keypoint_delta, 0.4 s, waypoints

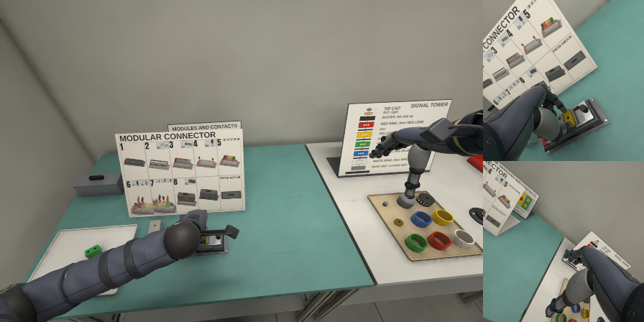R 326 318 310, 0 100 0, -10 0 99, 96, tips 15 -12 123, 21 106 124, 4 106 125, -13 107 122, -28 104 102. L -115 591 306, 0 100 2, 11 2 -99, 9, tips 14 -29 124, 15 -63 125, 6 -44 69, -10 -41 61, -21 -40 56. Base. Head -6 43. Camera 655, 0 68 73, 100 0 0

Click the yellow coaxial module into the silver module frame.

R500500502499501499499501499 L501496502497499503499501484t502480493i503520492m500500499r500500499l500500500 B500500500
